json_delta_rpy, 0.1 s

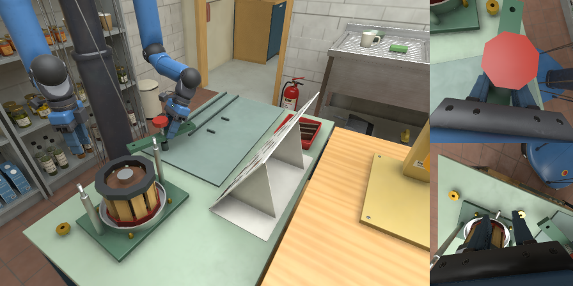R 463 -196 977, 7 0 -100, -81 58 -6, 40. L 420 94 882, 1 -53 -84, -100 -2 0, 40. Base. Camera 1174 -204 1420, -66 45 -60, 57 82 -1

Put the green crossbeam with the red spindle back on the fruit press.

{"left": {"position": {"x": 6.7, "y": -8.7, "z": 15.5}, "rotation": {"roll": 0.1, "pitch": -0.1, "yaw": 0.5}, "grip": 0.21}}
